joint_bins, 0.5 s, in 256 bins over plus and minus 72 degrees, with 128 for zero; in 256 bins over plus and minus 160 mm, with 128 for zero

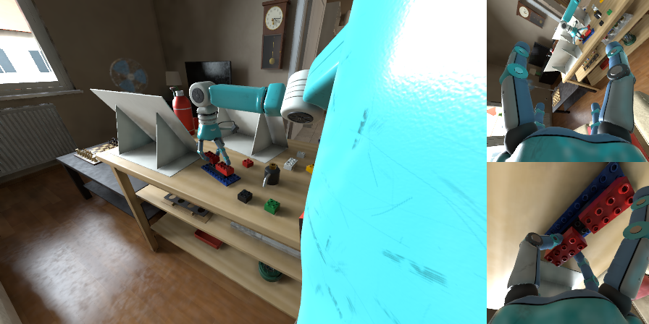R joints 32 48 -20 71 53 -93 -65, 486 -475 56, -1 -1 -100, 29 96 -1, 25, tips 0 -19 122, 95 0 108, 0 20 122, -98 0 106. L joints 26 48 17 101 -60 92 -150, 421 310 407, 13 -96 -26, -96 -7 -26, 126, tips 0 73 123, 73 0 123, 0 -73 123, -73 0 123. Torso joints 481. Base. Head -60 30. Camera 122 -78 339, 44 -75 -50, -86 -51 0

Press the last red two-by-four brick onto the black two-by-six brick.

123 129 129 133 129 128 129 20 128 128 128 128 128 128 128 128 128 128 128 128 128 128 128 128 128 128 128 255 128 128 128 128 128 128 128 128 128 128 128 128 128 128 128 128 128 128
